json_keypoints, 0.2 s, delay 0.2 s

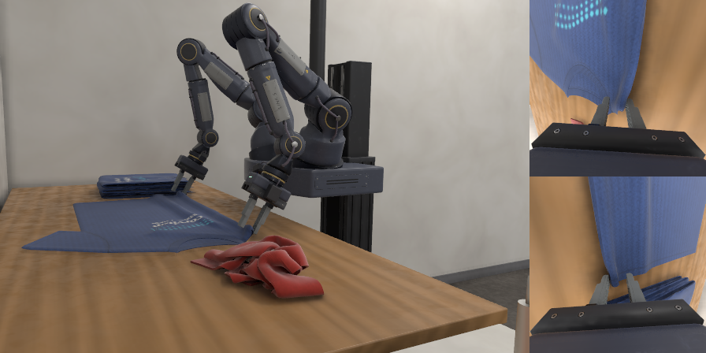R 348 -330 831, 50 -1 -87, 87 -1 50, 31. L 351 299 832, 49 0 -87, -87 1 -49, 29. Base. Camera 809 1300 1086, -44 -89 -12, -90 45 1
{"right": {"points": [287.9, -329.0, 934.7, 325.6, -329.9, 818.1, 369.5, -330.4, 843.2]}, "left": {"points": [292.1, 299.1, 936.1, 330.2, 299.3, 819.7, 372.8, 298.8, 843.9]}, "base": [0.0, 0.0, 0.000]}

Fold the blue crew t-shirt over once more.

{"right": {"points": [282.7, -327.9, 939.9, 320.5, -328.8, 823.2, 364.3, -329.3, 848.4]}, "left": {"points": [287.1, 298.4, 941.5, 324.3, 298.6, 824.6, 368.7, 298.1, 849.8]}, "base": [0.3, 0.1, 0.000]}
